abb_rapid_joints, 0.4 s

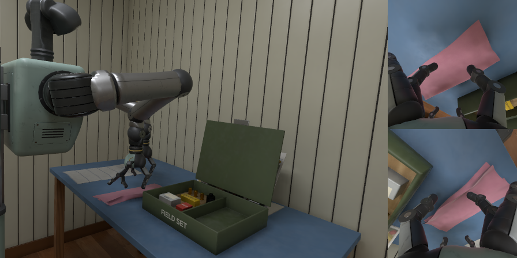R joints 103 8 -118 111 -61 2 55, 416 -4 882, 2 1 -100, -71 70 0, 58, tips 0 -39 145, 23 103 129, 0 37 146, -23 101 131. L joints 95 26 -110 93 -71 4 -66, 542 125 883, 0 -2 -100, 73 -69 1, 58, tips 0 39 145, 23 -103 129, 0 -37 147, -23 -102 129. Torso joints 747. Base. Camera -175 -929 1266, 71 70 -11, 70 -71 7
T_ROB_R: MoveAbsJ [103.4,8.0,-118.1,111.5,-60.5,2.0,55.4], vmax, fine, tool0;
T_ROB_R: g_MoveTo 58.4;
T_ROB_R: Set_thumb [0.0,-39.2,144.7];
T_ROB_R: Set_index [23.0,102.7,129.0];
T_ROB_R: Set_middle [0.0,36.9,146.2];
T_ROB_R: Set_ring [-23.0,100.6,131.0];
T_ROB_L: MoveAbsJ [95.4,25.5,-110.4,93.2,-70.7,4.1,-66.1], vmax, fine, tool0;
T_ROB_L: g_MoveTo 58.3;
T_ROB_L: Set_thumb [0.0,38.8,144.6];
T_ROB_L: Set_index [23.0,-102.8,129.1];
T_ROB_L: Set_middle [0.0,-37.2,146.7];
T_ROB_L: Set_ring [-23.0,-102.4,129.1];
Set_torso [747.0];
Set_base [0.0,0.0,0.0];

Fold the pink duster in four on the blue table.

T_ROB_R: MoveAbsJ [104.9,7.9,-122.2,105.6,-53.3,4.1,25.7], vmax, fine, tool0;
T_ROB_R: g_MoveTo 58.0;
T_ROB_R: Set_thumb [0.0,-38.7,144.6];
T_ROB_R: Set_index [23.0,102.7,129.1];
T_ROB_R: Set_middle [0.0,37.8,146.4];
T_ROB_R: Set_ring [-23.0,103.1,128.4];
T_ROB_L: MoveAbsJ [92.1,32.9,-106.3,102.3,-70.8,1.1,-40.3], vmax, fine, tool0;
T_ROB_L: g_MoveTo 58.6;
T_ROB_L: Set_thumb [0.0,39.7,144.7];
T_ROB_L: Set_index [23.0,-102.4,129.4];
T_ROB_L: Set_middle [0.0,-37.1,146.7];
Set_torso [748.7];
Set_base [0.0,0.1,0.0];
